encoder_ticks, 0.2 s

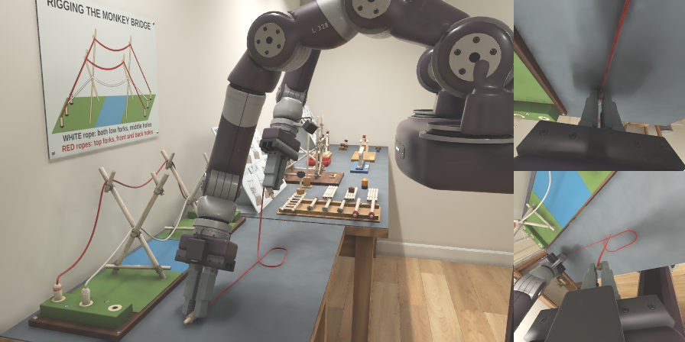R joints 3 23 42 97 67 31 -40, 420 -105 171, 10 46 -88, -41 -79 -46, 11. L joints -9 58 37 67 120 -32 -33, 473 229 17, 6 46 -88, -99 14 0, 11. Torso joints 768. Base. Camera 179 892 395, 26 -95 -19, -96 -27 0
2085,2304,2527,3154,2806,2398,1598,11,1946,2712,2471,2815,3411,1679,1674,11,768,0,0,2048

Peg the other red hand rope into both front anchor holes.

2084,2304,2527,3155,2805,2398,1599,0,1947,2715,2471,2815,3412,1680,1672,0,768,0,0,2048
